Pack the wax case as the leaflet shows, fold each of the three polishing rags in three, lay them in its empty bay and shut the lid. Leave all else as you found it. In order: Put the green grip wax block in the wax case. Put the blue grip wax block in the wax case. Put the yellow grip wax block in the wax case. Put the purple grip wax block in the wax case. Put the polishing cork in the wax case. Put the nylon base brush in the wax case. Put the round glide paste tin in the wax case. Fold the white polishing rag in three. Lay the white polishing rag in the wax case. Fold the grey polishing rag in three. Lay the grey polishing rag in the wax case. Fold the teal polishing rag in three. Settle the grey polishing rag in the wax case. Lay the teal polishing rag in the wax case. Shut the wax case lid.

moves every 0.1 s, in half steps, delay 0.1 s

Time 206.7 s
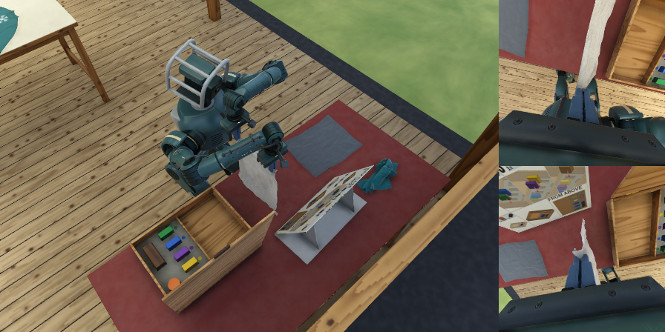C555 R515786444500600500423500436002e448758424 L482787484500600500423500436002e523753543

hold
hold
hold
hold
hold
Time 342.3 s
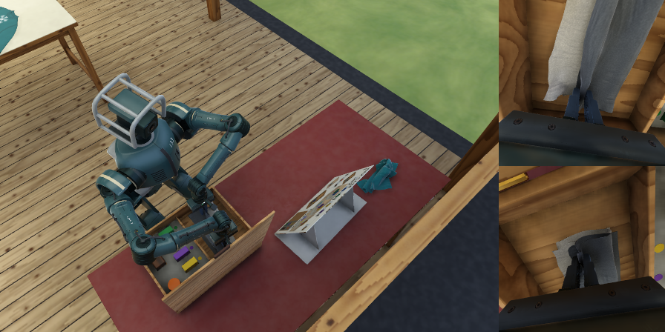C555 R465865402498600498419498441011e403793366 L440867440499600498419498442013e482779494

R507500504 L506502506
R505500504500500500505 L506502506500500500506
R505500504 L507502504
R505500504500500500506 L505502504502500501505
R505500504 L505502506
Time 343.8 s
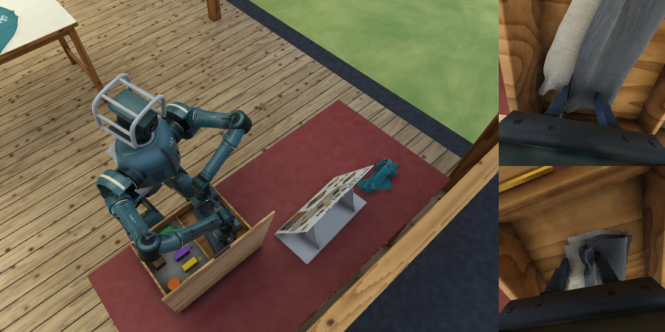C555 R468865405498600499419498441047e406794369 L443867443499600498419498442047e484779498

R501492498495500494497 L502496501503498497500
R502488494492500493500 L502490501506498495500
R500488494490502491500 L500486500506500494500
R496490492 L499490497504500495500
R493494489497500497497 L497496497501500496503
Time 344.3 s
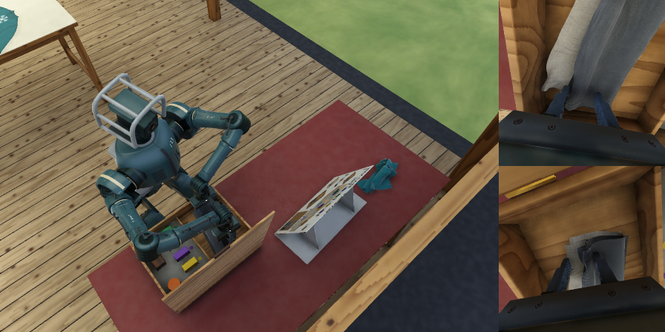C555 R468863404504600493419499442044e405792368 L443865443502600502419503441047e482778496

R491498489 L495500496
R489500488 L495502494
R489502488 L495502494
R492502491500500500497 L495502496
R494500494
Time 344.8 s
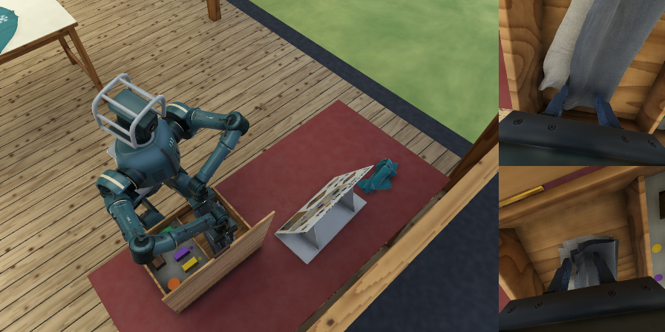C555 R466863401504600492419499442038e402791366 L442865442503600502419504441050e481777494

R495500494
hold
hold
hold
R498506499 L498506499
R494516494 L499516497
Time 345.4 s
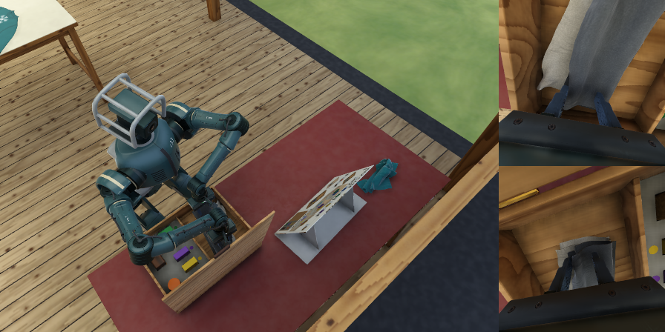C555 R465863400504600492419499442038e401791366 L442865442503600502419504441050e481777494

R492520493 L499518497
R495516494 L500514500
R499510497 L500510500
R501510498 L500508500
R501510498
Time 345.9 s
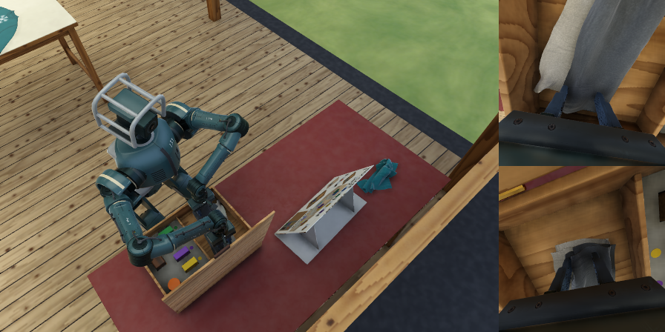C555 R464866400505600492419499442037e400793365 L442867441504600502419504441050e481778493

L500506500
R499510497
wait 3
R501508498500500500503 L498508499501500503503
L497506497
R502510501500500500504 L494506494499500502505
L494506494
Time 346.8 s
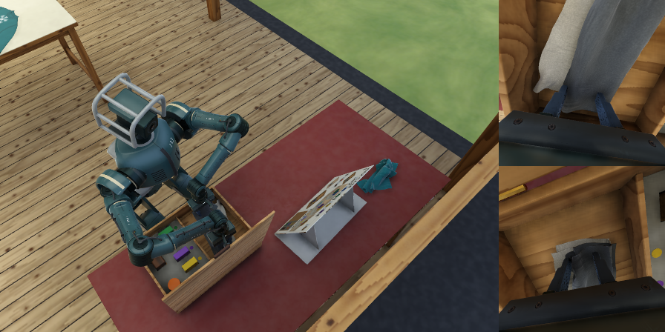C555 R465866400505600492419499442042e400793365 L441867441503600503419504441055e481779492

R500508500502500501503 L494506494500500500503
R502508501 L494508494
R502510501 L494506494500500500503
R502510501500500500500 L493506496
R502508501500500500505 L494506494502500501503
